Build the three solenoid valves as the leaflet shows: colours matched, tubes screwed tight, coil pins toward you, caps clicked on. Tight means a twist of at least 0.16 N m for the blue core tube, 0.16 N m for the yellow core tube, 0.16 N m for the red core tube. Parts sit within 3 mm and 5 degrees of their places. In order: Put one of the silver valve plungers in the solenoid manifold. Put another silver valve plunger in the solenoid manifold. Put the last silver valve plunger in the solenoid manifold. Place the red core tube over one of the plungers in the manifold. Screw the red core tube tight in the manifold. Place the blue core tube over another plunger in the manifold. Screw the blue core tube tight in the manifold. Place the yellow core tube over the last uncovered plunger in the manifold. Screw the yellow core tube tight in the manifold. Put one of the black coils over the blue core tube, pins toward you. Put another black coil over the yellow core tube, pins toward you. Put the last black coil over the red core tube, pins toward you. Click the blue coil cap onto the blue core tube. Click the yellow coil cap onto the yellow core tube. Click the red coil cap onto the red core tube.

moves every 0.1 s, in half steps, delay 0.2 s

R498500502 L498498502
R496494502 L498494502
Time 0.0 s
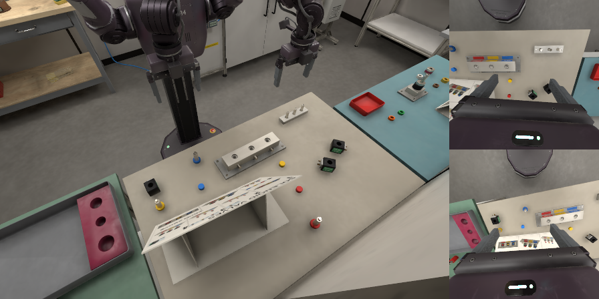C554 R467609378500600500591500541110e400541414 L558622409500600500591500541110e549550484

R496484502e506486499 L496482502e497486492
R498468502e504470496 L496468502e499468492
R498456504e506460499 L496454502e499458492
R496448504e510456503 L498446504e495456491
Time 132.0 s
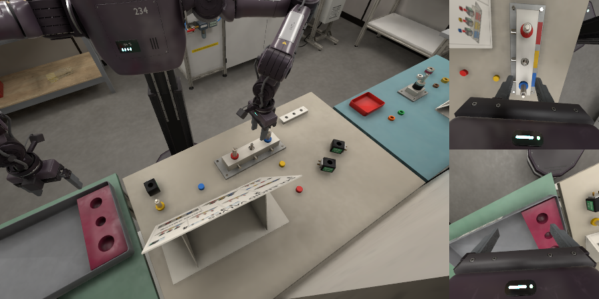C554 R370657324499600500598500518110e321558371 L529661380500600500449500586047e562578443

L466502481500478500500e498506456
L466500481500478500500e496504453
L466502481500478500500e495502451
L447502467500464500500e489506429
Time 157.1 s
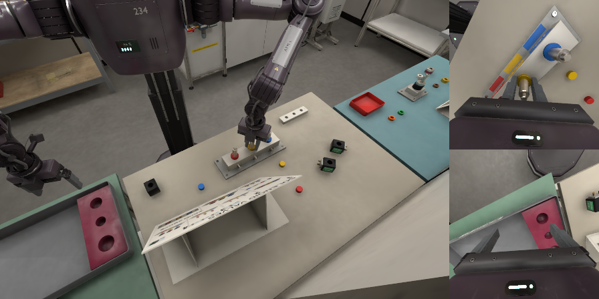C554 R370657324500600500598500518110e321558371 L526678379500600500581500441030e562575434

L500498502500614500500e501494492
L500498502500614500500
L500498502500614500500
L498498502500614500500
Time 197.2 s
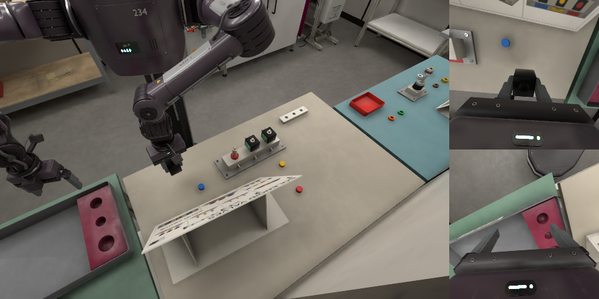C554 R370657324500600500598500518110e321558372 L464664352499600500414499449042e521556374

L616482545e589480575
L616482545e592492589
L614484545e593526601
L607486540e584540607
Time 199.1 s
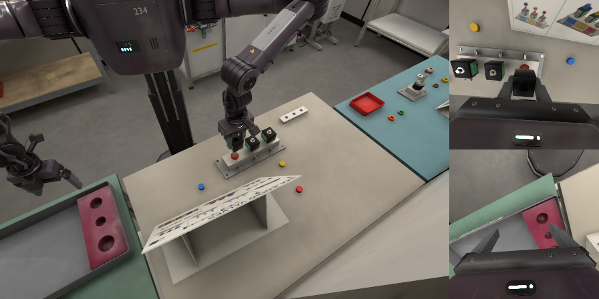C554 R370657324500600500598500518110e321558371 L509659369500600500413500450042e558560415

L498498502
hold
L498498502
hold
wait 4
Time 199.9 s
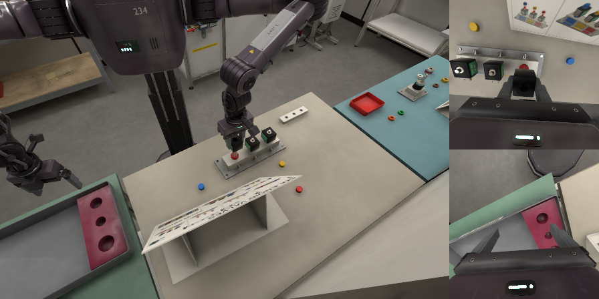C554 R370657324500600500598500518110e321558371 L509659369500600500413500450042e558560415

L500500504
L502502504
L502510504500502500500
L500518502
L500530502e499526490
L500538502
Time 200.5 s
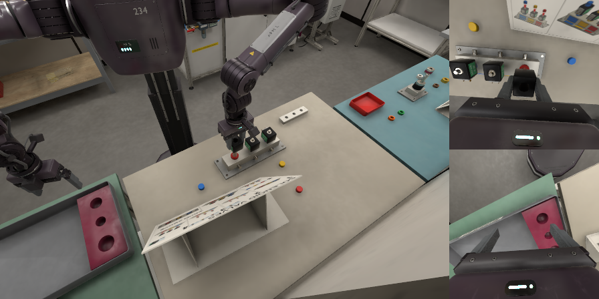C554 R370657324500600500598500518110e321558371 L509663369500600500413500451042e557561414

L500540504
L500538502e497528488
L500530502
L500518502
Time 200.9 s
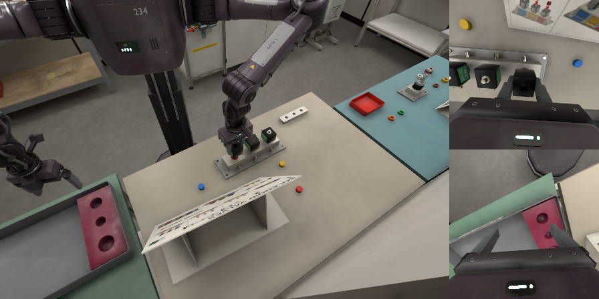C554 R370657324500600500598500518110e321558371 L509671369500600500413500451042e557567412

L500506502
hold
hold
L500500502500500500517
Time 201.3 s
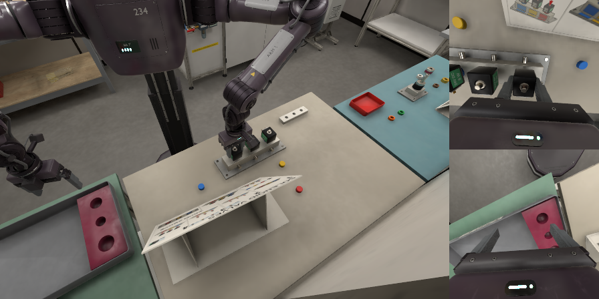C554 R370657324500600500598500518110e321558371 L509674369500600500413500451042e557569412

hold
hold
hold
hold
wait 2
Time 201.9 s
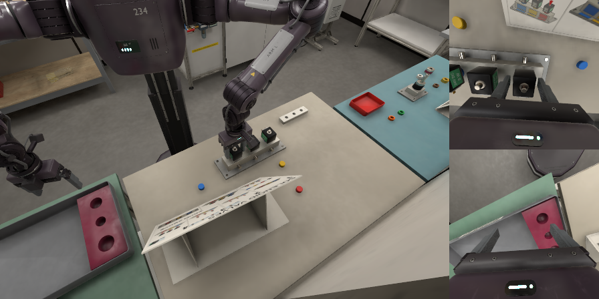C554 R370657324500600500598500518110e321558371 L509674369500600500413500451059e557569412

hold
L500480502
L500458502
L498440500
L494432497500498500500
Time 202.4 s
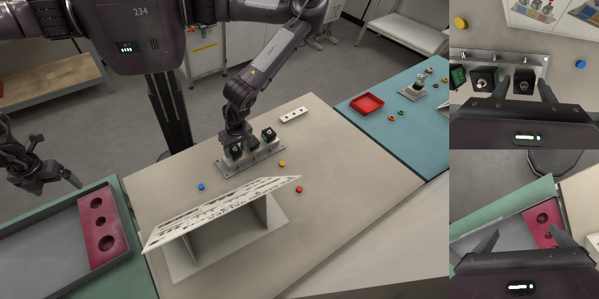C554 R370657324500600500598500518110e321558371 L509668369500600500413500451059e558567413

L481452488500492500500
L466480475500486500500
L446502455500480500500
L428516439500474500500e449498403
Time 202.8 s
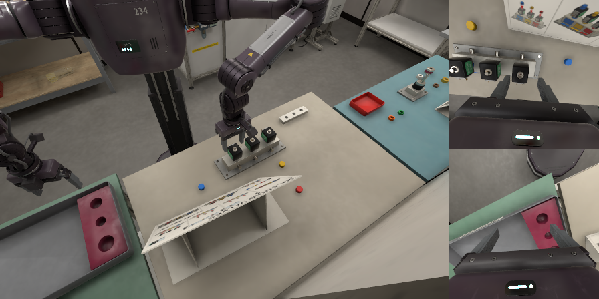C554 R370657325500600500598500518110e321558371 L503660364500600500417500444059e556564411

L418524434500470500500e432504395
L416530434500470500500
L421540440500472500500
L435548450498476500500
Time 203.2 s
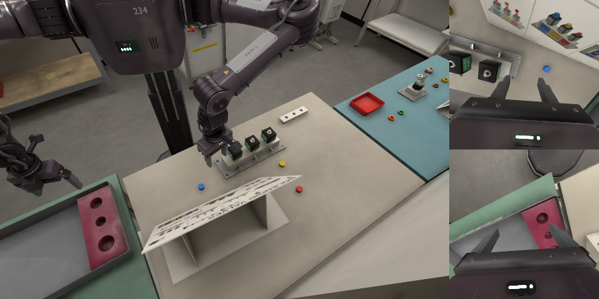C554 R370657324500600500598500518110e321558371 L487665351500600500430500429059e543565389

L457554466498484500500
L478552482498490502500
L493536493
L500520500
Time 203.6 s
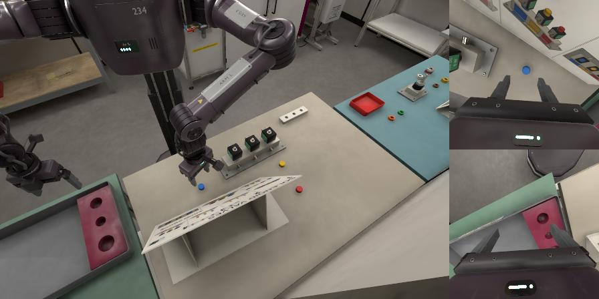C554 R369657324500600500598500518110e321558371 L476677342500600500440500420059e531573379

L504510502
hold
hold
hold
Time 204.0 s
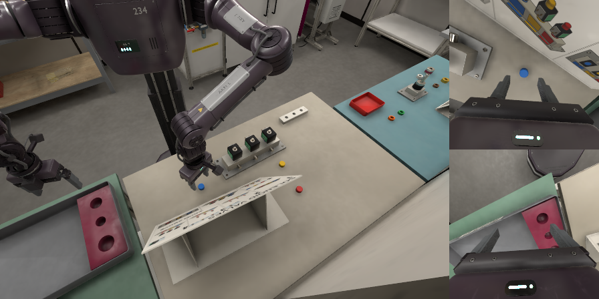C554 R370657324500600500598500518110e321558371 L476680342500600500440500420059e531575378

hold
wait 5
L504516502500500500482
L504534502
L502544504500500498500
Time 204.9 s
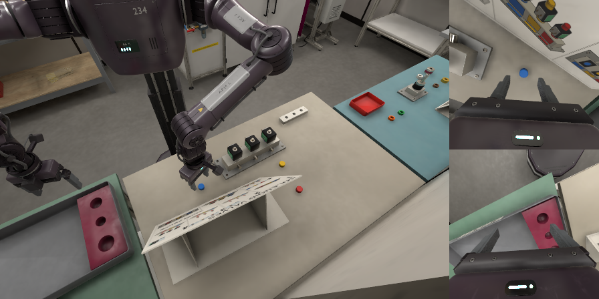C554 R370657324500600500598500518110e321558371 L476681342500600500440500420059e530576378

L502544504
L500534504
L502520502e490508495
L502508502e492502495
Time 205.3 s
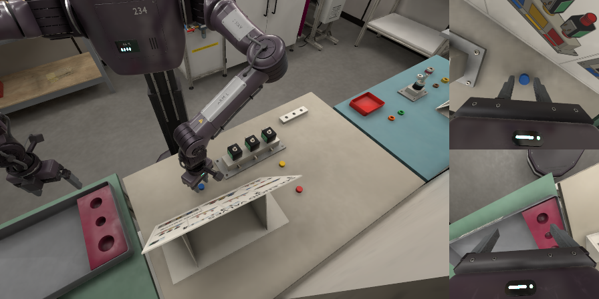C554 R370657324500600500598500518110e321558371 L476690342501600500440501420041e528581377

L500502502e496500498
hold
hold
hold
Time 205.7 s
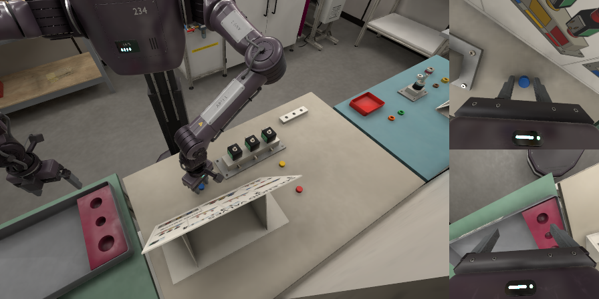C554 R370657324500600500598500518110e321558371 L476692342501600500440500420041e527581377

L502498502500500500460
hold
hold
hold
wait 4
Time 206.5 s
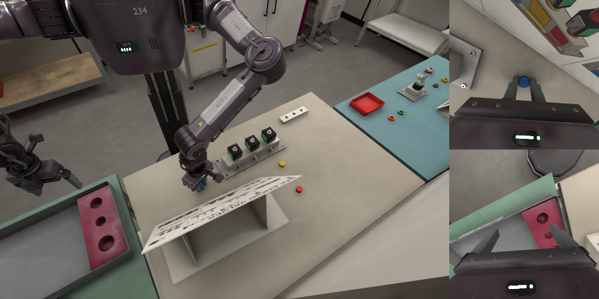C554 R370657324500600500598500518110e321558371 L476691342501600500440501420023e527581377

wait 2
L502480504500500502500
L502456504
L506434505500496502500
L509420507500492500500
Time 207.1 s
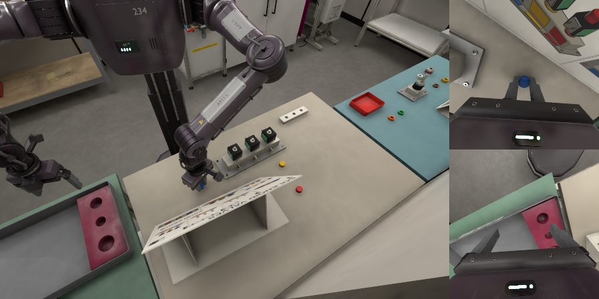C554 R370657324500600500598500518110e321558371 L476685342500600500441500419022e529579378

L519414514500484500500
Re505502494 L530416523502474500500e536458528
L549424535502456500500e546464543
L568438549500440500500e557462560
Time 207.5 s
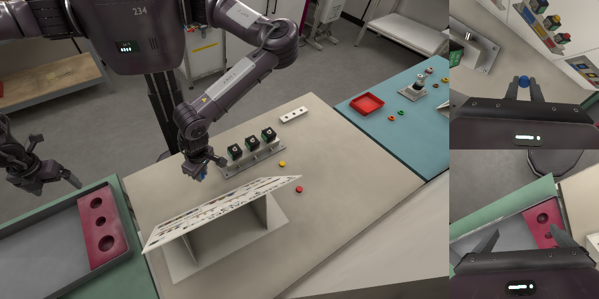C554 R370657324500600500598500518110e321558371 L480669345500600500451500413022e537570383

L585462560500424500500e563472576
L596484569502412500500e567494593
L601498574502408500500e564512607
L603504576502406500500e555514616
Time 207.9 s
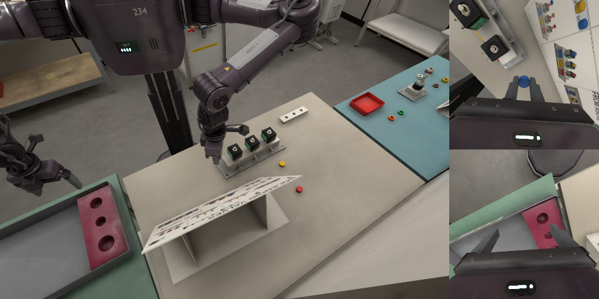C554 R370657324500600500598500518110e321558372 L498659357500600500506500400022e552564401

L601504576500406500500
L599502574500406500500
L599504574502408500500
L596504569502412498500
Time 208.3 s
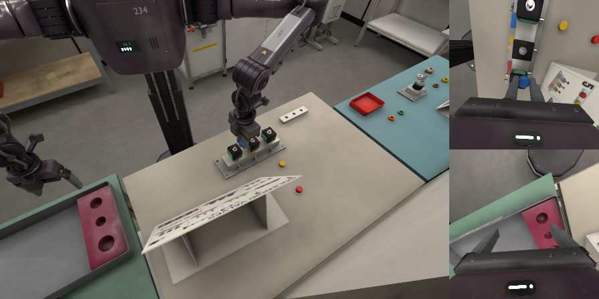C554 R370657324500600500598500518110e321558371 L521660373499600500571500430022e562569430

L582504562502422498500
L565502550500436498500
L545500534500456498500
L528500521500476500500
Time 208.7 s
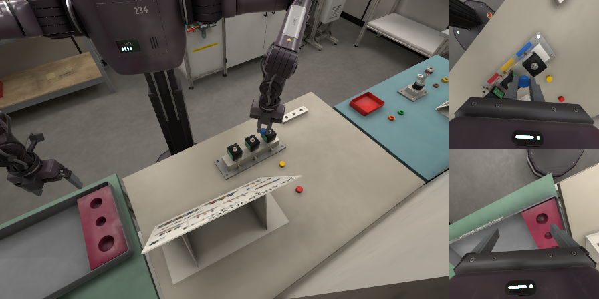C554 R370657325500600500598500518110e321558371 L539661387499600500598501483022e562572454

L513500509500488500500
L504498504500494500500
hold
L500498504
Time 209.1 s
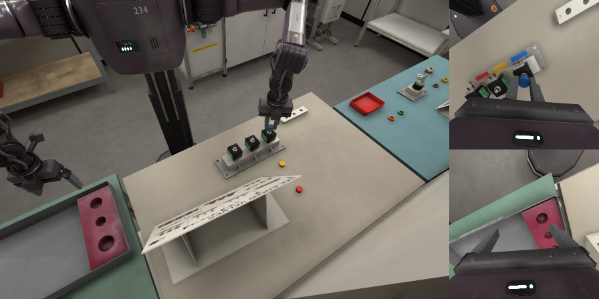C554 R370657324500600500598500518110e321558371 L544661389499600500600501496022e561573458

hold
hold
hold
hold
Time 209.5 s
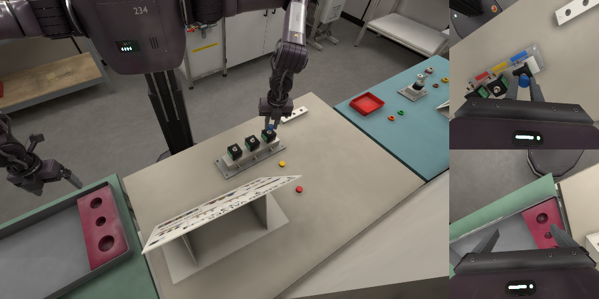C554 R370657324500600500598500518110e321558371 L544661390499600500600501496022e560573458

L498500500
L496500500
hold
hold
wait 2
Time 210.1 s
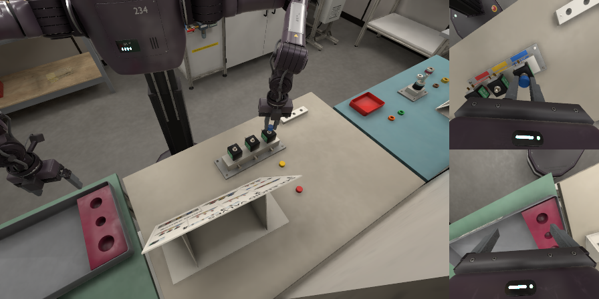C554 R370657324500600500598500518110e321558371 L543662389499600500600501496022e561573458

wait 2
L498500502500500498500
L498502500
L498508500
L498514502
L500516502
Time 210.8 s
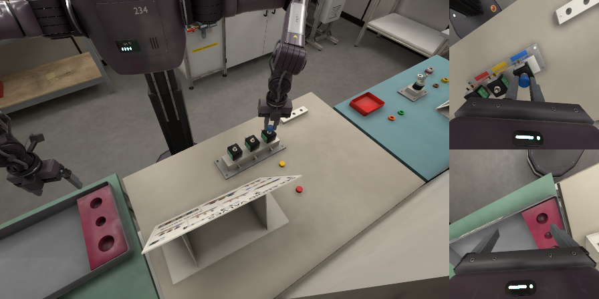C554 R370657324500600500598500518110e321558371 L543663389500600500600500495022e561573457

L500514502
L500514502
L498514502
L498510502
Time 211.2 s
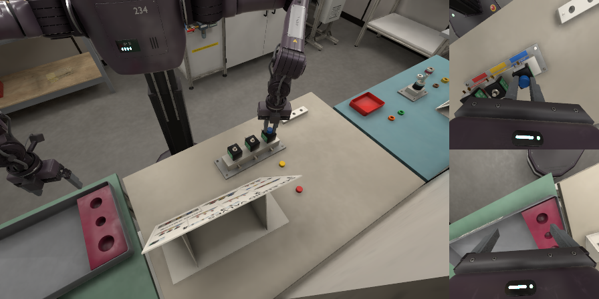C554 R370657324500600500598500518110e321558371 L543666389500600500600500496022e561573456

hold
hold
L498502502
L498496502
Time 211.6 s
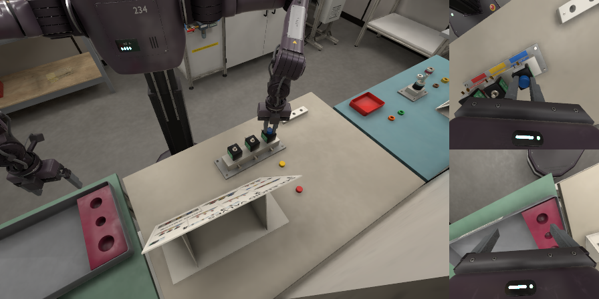C554 R370657325500600500598500518110e321558371 L543666389500600500600500496022e561573455

hold
L498494502
hold
hold
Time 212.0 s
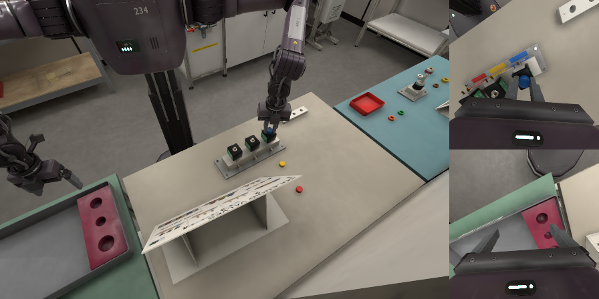C554 R370657324499600500598501518110e321558371 L543666389500600500600500496022e561573456

L498494502500500500518
hold
hold
hold
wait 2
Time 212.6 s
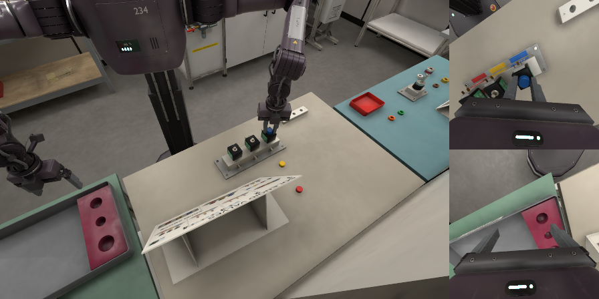C554 R370657324499600500598500518110e321558371 L543666389500600500600500496040e561573456

hold
hold
L500480502
L500462500
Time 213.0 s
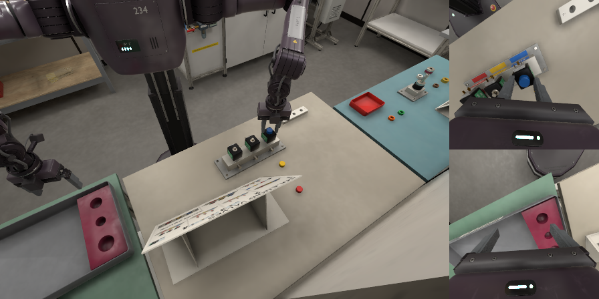C554 R370657324500600500598500518110e321558371 L543666389500600500600500496040e561573456

L505466488
L515480473500502500500
L529504449500506500500
L541526428500508500500
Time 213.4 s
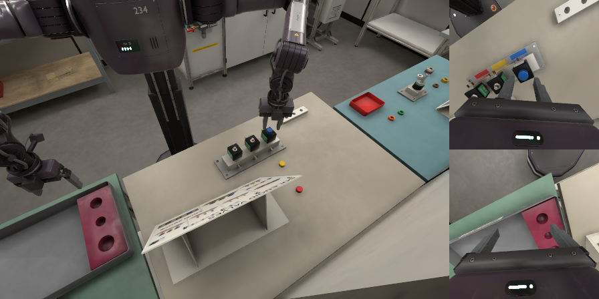C554 R370657325500600500598500518110e321558371 L545659386500600500600500495040e561572455

L544546422500508500500
L539560429500508500500
L526564454498506498500e499502432
L514560477498504498500e497504451
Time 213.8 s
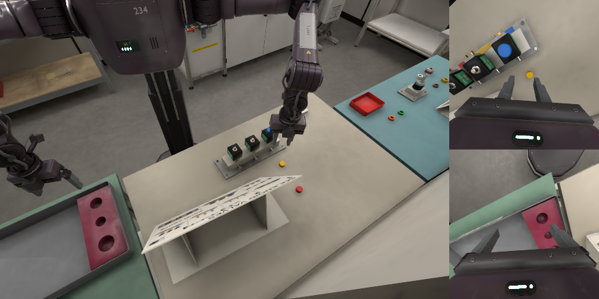C554 R370657324499600500598501518110e321558371 L555671368500600501599501488040e563572437

L507540493e497504468
L500522500
L498510502
hold
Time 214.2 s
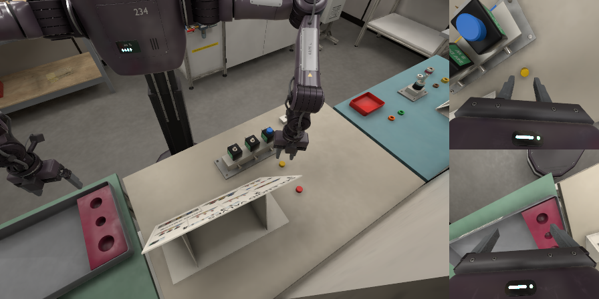C554 R370657324500600500598500518110e321558372 L556679366500600500599500487040e562572430

hold
hold
L500516504
L502534504498500502500
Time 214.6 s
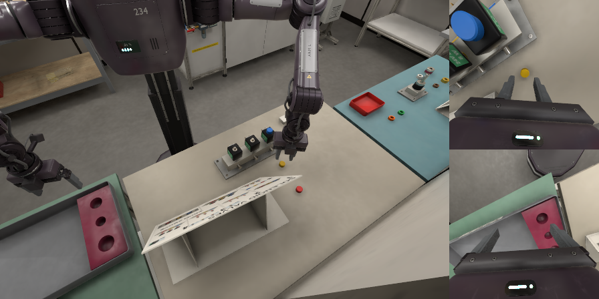C554 R370657324500600500598500518110e321558371 L556680366500600500599500487040e562573430

L502542504
L502544504
L500534504
L500518502
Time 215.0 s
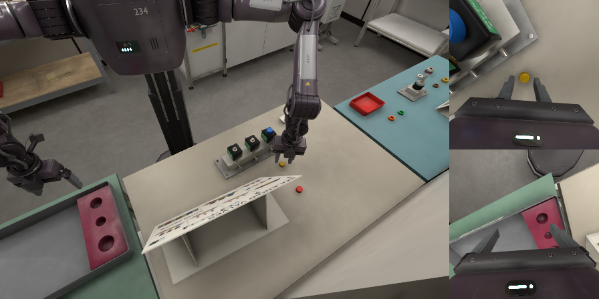C554 R370657324499600500598500518110e321558371 L557689366499600500599501487040e562575427

L498506502
L498502504
hold
hold
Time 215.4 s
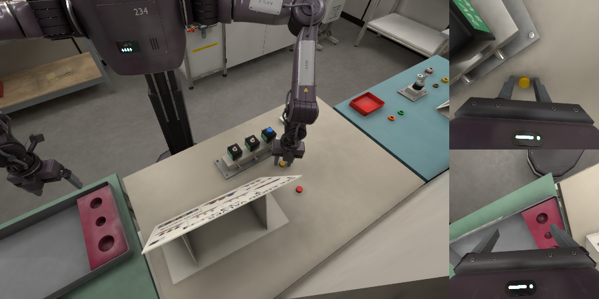C554 R370657324500600500598500518110e321558371 L557692366500600500599500487040e561576426

hold
L500498500500500500460
hold
hold
hold
